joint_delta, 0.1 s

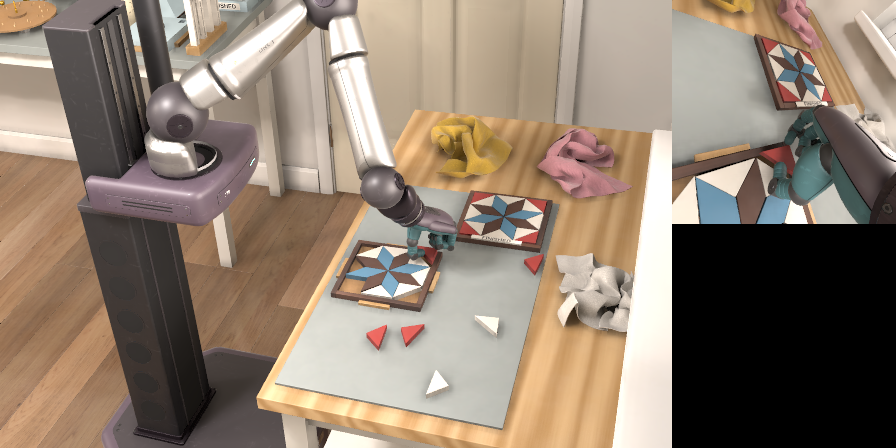R joints -31 61 -43 107 109 58 -129, 529 71 21, -1 0 -100, 67 74 0, 15, tips 17 25 107, 18 66 108, 6 44 68, -10 41 61, -22 40 55. Torso joints 685. Base. Camera 891 -1338 1123, -30 76 -57, 94 32 -7

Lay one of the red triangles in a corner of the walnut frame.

R503500500506502503492497t500501499i500497499m500500500r500500500l500500500
